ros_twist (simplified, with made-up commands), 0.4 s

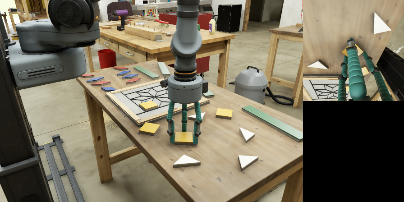R 378 -272 21, 0 0 -100, -62 -78 0, 67. Base. Camera -17 -776 451, 44 79 -43, 86 -50 -4

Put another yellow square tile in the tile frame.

twist: {linear: {x: 0.001, y: 0.036, z: 0.079}, angular: {x: 0.00, y: 0.00, z: 0.06}}
gripper: {position: 0.064}
cmd_vel: {linear: {x: 0.000, y: 0.000}, angular: {z: 0.000}}
